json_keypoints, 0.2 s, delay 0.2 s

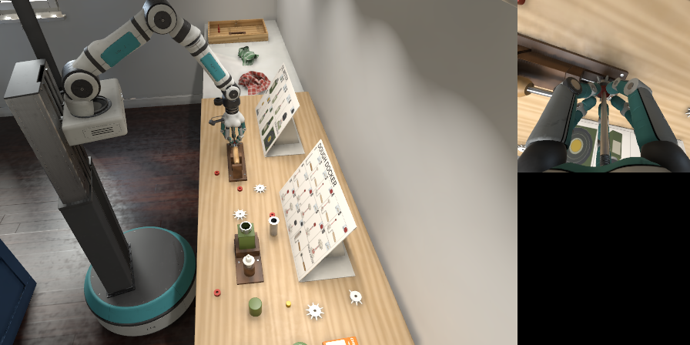R 600 32 68, 0 0 -100, 75 66 0, 24, tips 0 -21 146, 20 -7 146, 12 16 146, -12 16 146, -20 -6 146. Base. Camera 271 -1272 1059, 24 70 -67, 94 -34 -2
{"arm": {"points": [600.5, 31.8, 188.0, 583.9, 17.4, 68.0, 616.9, 46.7, 68.0], "thumb": [0.0, -20.9, 146.0], "index": [19.6, -6.9, 146.2], "middle": [12.0, 15.8, 145.6], "ring": [-11.7, 15.7, 145.9], "little": [-19.5, -6.5, 146.0]}, "base": [0.0, 0.0, 0.000]}

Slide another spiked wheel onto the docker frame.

{"arm": {"points": [600.9, 32.0, 197.0, 579.3, 13.1, 76.9, 622.5, 51.4, 77.0], "thumb": [0.0, -28.2, 147.0], "index": [27.0, -8.8, 147.2], "middle": [16.5, 23.2, 146.7], "ring": [-16.3, 22.9, 146.9], "little": [-26.9, -8.3, 147.1]}}
